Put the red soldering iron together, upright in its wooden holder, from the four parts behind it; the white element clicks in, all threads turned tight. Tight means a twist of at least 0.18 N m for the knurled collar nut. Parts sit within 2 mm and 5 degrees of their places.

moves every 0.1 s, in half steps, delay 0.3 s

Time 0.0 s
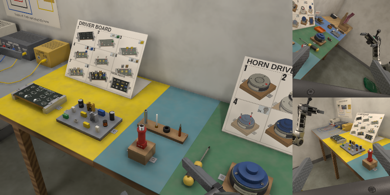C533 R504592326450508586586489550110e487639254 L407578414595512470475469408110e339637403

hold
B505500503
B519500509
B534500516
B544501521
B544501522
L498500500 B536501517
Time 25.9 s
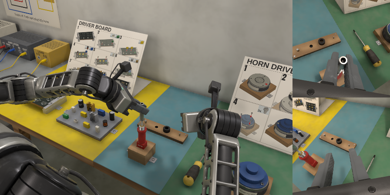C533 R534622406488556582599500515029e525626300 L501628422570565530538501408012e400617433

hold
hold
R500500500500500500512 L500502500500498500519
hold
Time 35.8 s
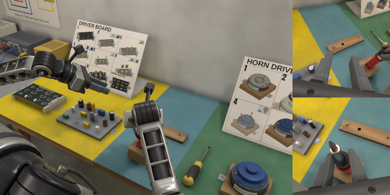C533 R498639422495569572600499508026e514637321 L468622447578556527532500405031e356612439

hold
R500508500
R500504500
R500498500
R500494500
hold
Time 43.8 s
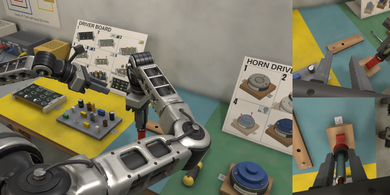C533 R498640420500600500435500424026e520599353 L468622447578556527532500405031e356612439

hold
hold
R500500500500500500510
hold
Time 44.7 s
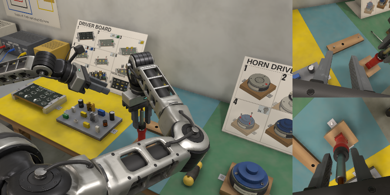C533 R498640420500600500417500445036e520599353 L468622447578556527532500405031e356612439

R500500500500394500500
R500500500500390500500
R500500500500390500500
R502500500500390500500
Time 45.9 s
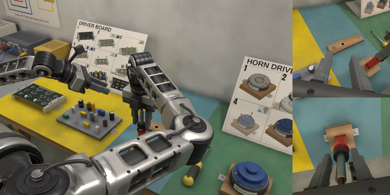C533 R498640420500600500595499468036e522594353 L468622447578556527532500405031e356612439

R500500500500390500500
R500500500500390500500
R500500500500390500500
R500500500500390500500
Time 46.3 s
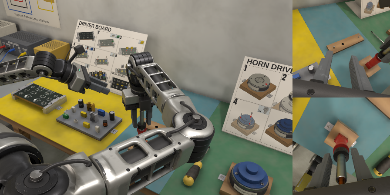C533 R498640420501600500587500549036e522592353 L468622447578556527532500405031e356612439

R500500500500392500500
R500500500500392500500
R500500500498390500500
R500498500498390500500
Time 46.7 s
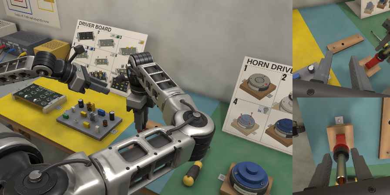C533 R498640420501600500523500597036e522591353 L468622447578556527532500405031e356612439

R500500500500390500500
R500500500500390500500
R500500500500390500500
R500500500500390500500
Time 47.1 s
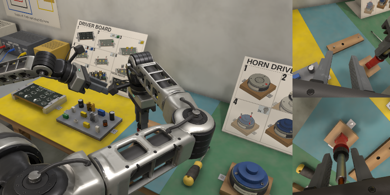C533 R498640420501600500443500582036e522589353 L468622447578556527532500405031e356612439

R500500500500390500500
R500500500498398500500
R500500500498436500500
R500500500500478500500
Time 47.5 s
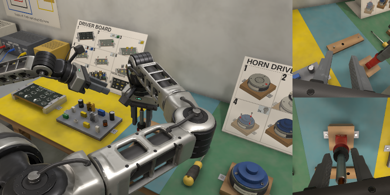C533 R498640420500600500401500512036e523589353 L468622447578556527532500405031e356612439

hold
hold
R500500500500500500483
hold
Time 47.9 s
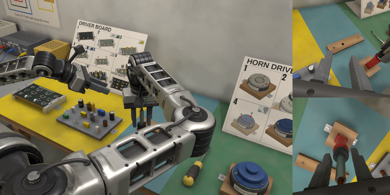C533 R498640420500600500401500484036e523588353 L468622447578556527532500405031e356612439

hold
hold
R500500500500526500500
R500500500500570500490
R500500500500600500500
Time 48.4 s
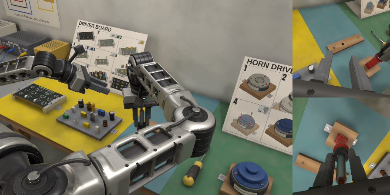C533 R498640420500600500401500484026e523588353 L468622447578556527532500405031e356612439

R500500500500608500500
R500500500500610500500
R500500500500610500500
R500500500500610500500
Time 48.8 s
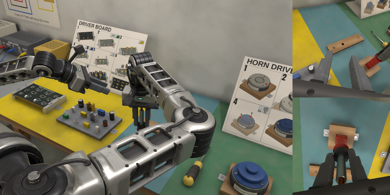C533 R498640420500600500408500538026e523589353 L468622447578556527532500405031e356612439

R500500500500610500500
R500500500500610500500
R500500500500610500500
R500500500500610500500
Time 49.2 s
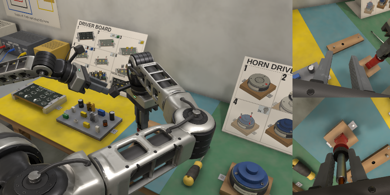C533 R498640420500600500467500594026e522590353 L468622447578556527532500405031e356612439

R500500500500610500500
R500500500500610500500
R500500500500610500500
R500500500500610500500
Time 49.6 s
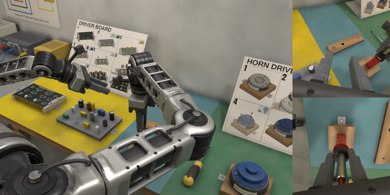C533 R498640420500600500548500588026e522591353 L468622447578556527532500405031e356612439

R500500500500610500500
R500500500500610500500
R500500500500610500500
R500500502500610500500
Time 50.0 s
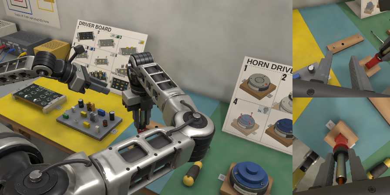C533 R498640420500600500597500524026e522592353 L468622447578556527532500405031e356612439

R500500502500610500500
R500500500500610500500e496514504
R500500500500610498500
R500500500500610498500
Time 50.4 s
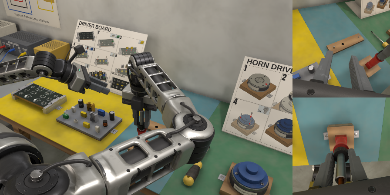C533 R498640420500600500583500444026e522593353 L468622447578556527532500405031e356612439

R500500500500610500500
R500500500502610500500
R500500500500610500500
R500500500500610500500
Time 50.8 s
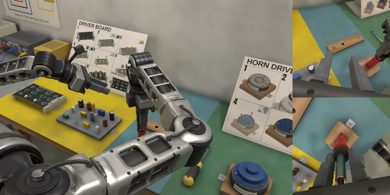C533 R498640420500600499514499401026e521596353 L468622447578556527532500405031e356612439

R500500500500610500500
R500500500500586500500
R500500500500542500500
hold
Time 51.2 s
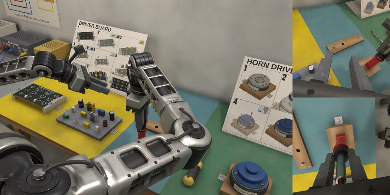C533 R498640420500600500436500424026e521598353 L468622447578556527532500405031e356612439

hold
R500500500500500500510
hold
R500500500500492500500
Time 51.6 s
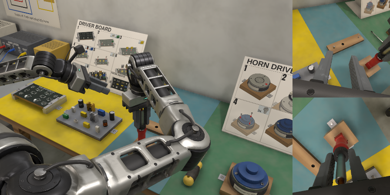C533 R498640420500600500416500445026e521599353 L468622447578556527532500405031e356612439

R500500500500452500500
R500500500500412500500
R500500500500394500500
R500500500500390500500
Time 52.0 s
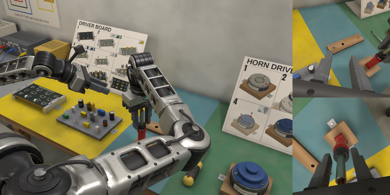C533 R498640420500600500421500439036e521598353 L468622447578556527532500405031e356612439

R500500500500390500500
R500500500500390500500
R500500500500390500500
R500500500500390500500
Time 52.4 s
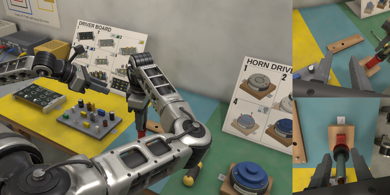C533 R498640420500600500488500401036e521596353 L468622447578556527532500405031e356612439

R500498500500390500500
R500498500500390500500
R500500500500390500500
R500500500500390500500
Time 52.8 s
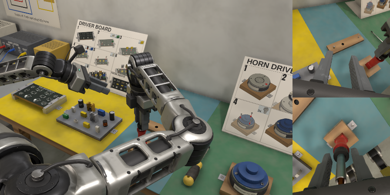C533 R498640420500600500566499425036e522594353 L468622447578556527532500405031e356612439

R500500500500390500500
R500500500500390500500
R500500500500390500500
R500500500500390500500
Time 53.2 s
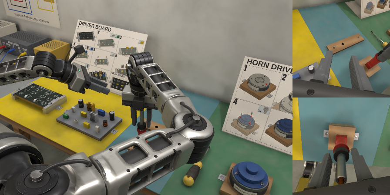C533 R498640420501600500599499488036e522593353 L468622447578556527532500405031e356612439

R500500500500390500500
R500500500500390500500
R502500500500390500500
R502500500500390500500
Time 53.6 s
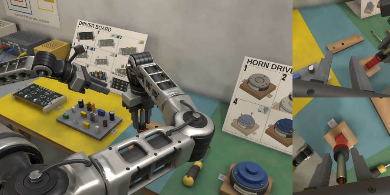C533 R498640420501600500568500573036e522591353 L468622447578556527532500405031e356612439

R500500500498390500500
R500500500498390500500
R500500500500390500500
R500500500500392500500
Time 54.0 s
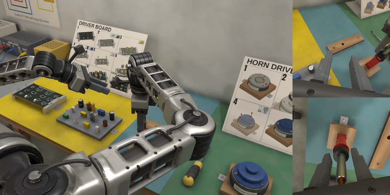C533 R498640420501600500491500600036e522590353 L468622447578556527532500405031e356612439

R500498500500390500500
R500498500500390500500
R500500500500390500500
R500500500500398500500
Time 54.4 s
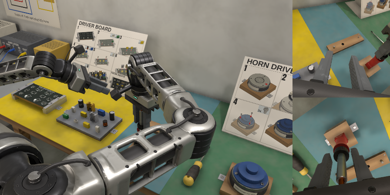C533 R498640420501600500420500560036e523589353 L468622447578556527532500405031e356612439

R500500500500436500500
hold
hold
hold
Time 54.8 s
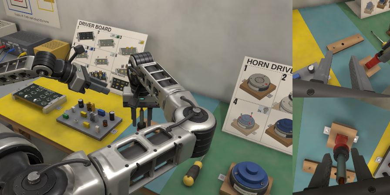C533 R498640420500600500401500488036e523588353 L468622447578556527532500405031e356612439

R500500500500500500483
hold
hold
hold
R500500500500526500500
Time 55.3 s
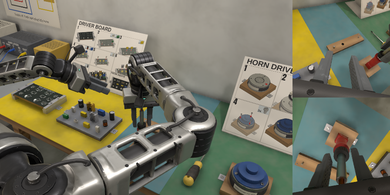C533 R498640420500600500401500484026e523588353 L468622447578556527532500405031e356612439

R500500500500570500500
R500500500500600500490
R500500500500608500500
R500500500500610500500
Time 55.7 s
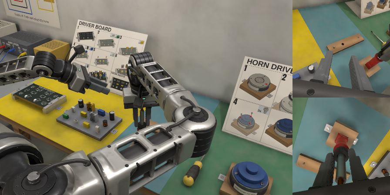C533 R498640420501600500400501499026e523588353 L468622447578556527532500405031e356612439

R500500500500610500500
R500500500500610500500
R500500500502610500500
R500500500502610500500
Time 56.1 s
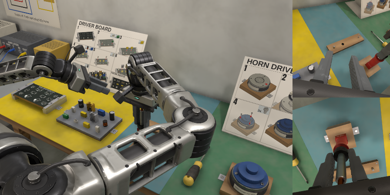C533 R498640420501600500431501573026e522589353 L468622447578556527532500405031e356612439

R500500500502610500500
R500500502502610500500
R500500502502610500500
R500500502502610500500
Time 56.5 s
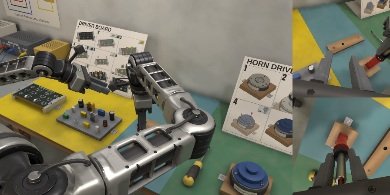C533 R498640420500600499508501600026e522590353 L468622447578556527532500405031e356612439

R502500502502610500500
R502500502502610498500
R502500500500610498500
R500500500500610498500
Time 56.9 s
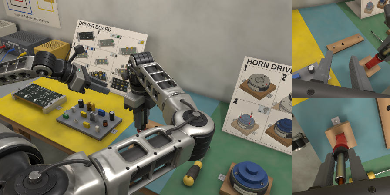C533 R498640420500600499579500561026e522591353 L468622447578556527532500405031e356612439

R500500500500610498500
R500500500500610498500
R502500500500610498500
R502500500500610500500e498516498
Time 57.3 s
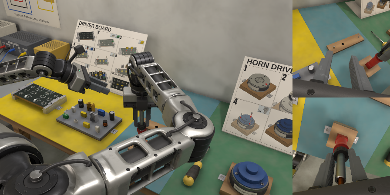C533 R498640420500600500598500482026e522592353 L468622447578556527532500405031e356612439

R502500498500610500500
R500500500500610498500
R500500500498610498500
R500500500498610500500
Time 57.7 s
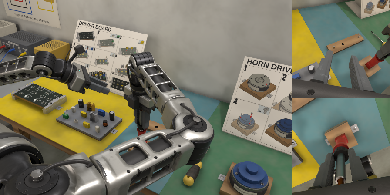C533 R498640420499600500553500415026e522595353 L468622447578556527532500405031e356612439

R500500498500610500500
R498500498500610500500
R500500500500610500500
R500500500498586502500
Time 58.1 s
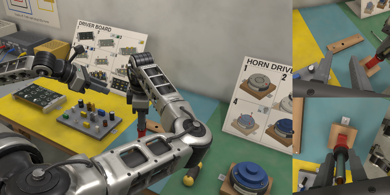C533 R498640420500600500472500404026e521597353 L468622447578556527532500405031e356612439

R500500500500542502500
R498500500500510500500
hold
hold
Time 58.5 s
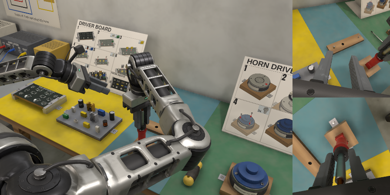C533 R498640420501600500417500444026e521599353 L468622447578556527532500405031e356612439

R500500500
R500500500500500502510
R500500500500500502509
hold
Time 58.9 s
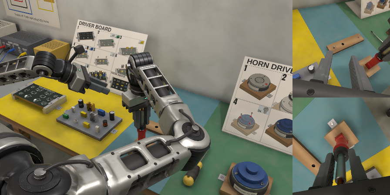C533 R498640420501600500417501445026e521598353 L468622447578556527532500405031e356612439

hold
R500500500500474500500
R500500500500430500500
R500500500500402500500
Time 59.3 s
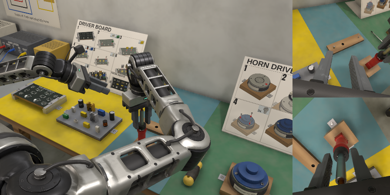C533 R498640420500600500417500445035e521599353 L468622447578556527532500405031e356612439

R500500500500392500500
R500500500500390500500
R500500500500390500500
R500500500500390500500
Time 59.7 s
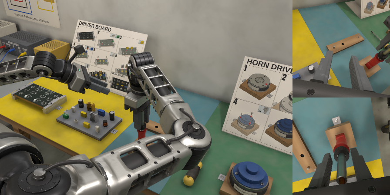C533 R498640420500600500449500414035e521597353 L468622447578556527532500405031e356612439

R500500500500390500500
R500500500500390500500
R500500500500390500500
R500500500500390500500
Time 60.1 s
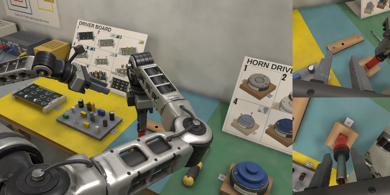C533 R498640420500600500539500408035e522595353 L468622447578556527532500405031e356612439

R500500500500390500500
R500498500500390500500
R500498500500390500500
R500500500500390500500
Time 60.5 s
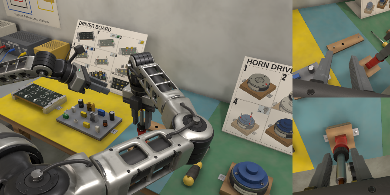C533 R498640420500600500595499468035e522593353 L468622447578556527532500405031e356612439

R500500500500390500500
R500500500500390500500
R500500500500390500500
R500500500500390500500
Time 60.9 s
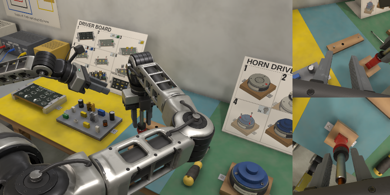C533 R498640420501600500587500549035e522591353 L468622447578556527532500405031e356612439

R500500500500390500500
R500500500500390500500
R500500500500390500500
R500500500498390500500
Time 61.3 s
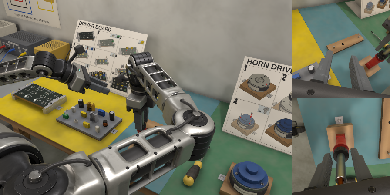C533 R498640420501600500522500597035e522590353 L468622447578556527532500405031e356612439

R500500500498390500500
R500500500500390500500
R500500500500390500500
R500500498500390500500
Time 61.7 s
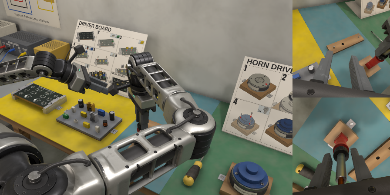C533 R498640420501600500442501582035e522589353 L468622447578556527532500405031e356612439

R500500500500390500500
R500500500500416500500
R500500500500460500500
hold
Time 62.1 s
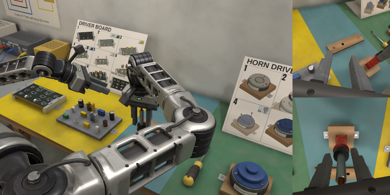C533 R498640420500600500401500512035e523588353 L468622447578556527532500405031e356612439

hold
R500500500500500500484
hold
hold
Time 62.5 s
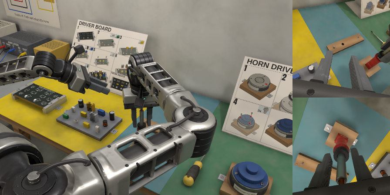C533 R498640420500600500401500484035e523588353 L468622447578556527532500405031e356612439

hold
R500500500500508500500
R500500500500548500500
R500500500500588500490
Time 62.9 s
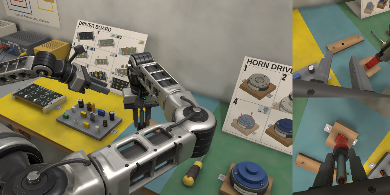C533 R498640420500600500401500484026e523588353 L468622447578556527532500405031e356612439

R500500500500606500500
R500500500500610500500
R500500500500610500500
R500500500500610500500
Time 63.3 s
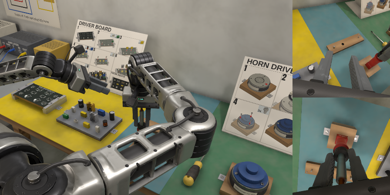C533 R498640420500600500404500528026e523589353 L468622447578556527532500405031e356612439

R500500500500610500500
R500500500500610500500
R500500500500610500500
R500500500500610500500
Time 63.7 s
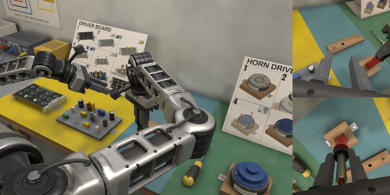C533 R498640420500600500457500590026e523590353 L468622447578556527532500405031e356612439

R500500500500610500500
R500500500500610500500
R500500500500610500500
R500500500500610500500
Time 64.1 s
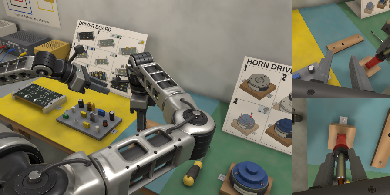C533 R498640420500600500528500596026e522590353 L468622447578556527532500405031e356612439

R500500500500610500500
R500500500500610500500
R500500500500610500500
R500500500500610500500
